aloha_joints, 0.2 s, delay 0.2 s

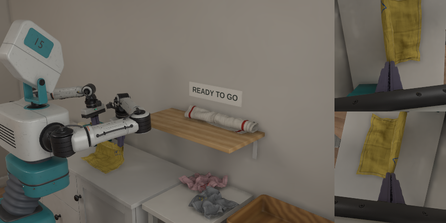R joints 95 20 -88 89 -84 80 -26, 491 5 162, 7 23 -97, 99 7 9, 2. L joints 93 48 -84 100 -88 90 -34, 492 210 160, 9 -8 -99, -99 -6 -8, 2. Torso joints 301. Base. Camera -529 -1360 839, 68 68 -29, 71 -71 -1
[1.618, 0.833, -1.472, 1.750, -1.535, 1.576, -0.597, 0.02, 1.659, 0.344, -1.539, 1.546, -1.471, 1.394, -0.449, 0.01, 0.301, 0.000, 0.000, 0.000]

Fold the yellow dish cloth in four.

[1.596, 0.811, -1.480, 1.698, -1.546, 1.558, -0.627, 0.03, 1.636, 0.330, -1.544, 1.490, -1.470, 1.384, -0.492, 0.00, 0.301, 0.000, 0.000, 0.000]
